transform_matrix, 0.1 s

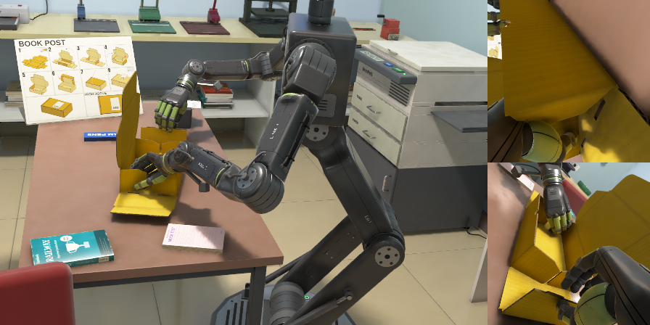R 434 -170 83, 19 29 -94, 21 92 32, 17, tips 16 35 122, 21 64 124, 4 68 124, -13 66 122, -27 68 110. L 474 130 17, 76 14 -63, -13 99 6, 0, tips 14 -44 122, 16 -57 125, 5 -55 124, -13 -50 121, -28 -54 109. Base. Camera 138 1577 762, 3 -91 -40, -100 -6 8
right matrix: -0.960 0.212 0.185 0.434 0.259 0.923 0.285 -0.170 -0.111 0.322 -0.940 0.083; gripper: 0.017; thumb: 0.016 0.035 0.122; index: 0.021 0.064 0.124; middle: 0.004 0.068 0.124; ring: -0.013 0.066 0.122; little: -0.027 0.068 0.110
left matrix: -0.635 -0.134 0.761 0.474 -0.037 0.989 0.143 0.130 -0.772 0.063 -0.633 0.017; gripper: 0.000; thumb: 0.014 -0.044 0.122; index: 0.016 -0.057 0.125; middle: 0.005 -0.055 0.124; ring: -0.013 -0.050 0.121; little: -0.028 -0.054 0.109
base: 0.000 0.000 0.000

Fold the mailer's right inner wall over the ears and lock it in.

right matrix: -0.978 0.086 0.190 0.436 0.127 0.967 0.219 -0.174 -0.165 0.238 -0.957 0.074; gripper: 0.014; thumb: 0.017 0.038 0.121; index: 0.021 0.063 0.124
left matrix: -0.610 -0.140 0.780 0.474 -0.032 0.988 0.152 0.134 -0.792 0.068 -0.607 0.004; thumb: 0.020 -0.073 0.106; index: 0.020 -0.038 0.116; middle: 0.004 -0.048 0.120; ring: -0.012 -0.048 0.120
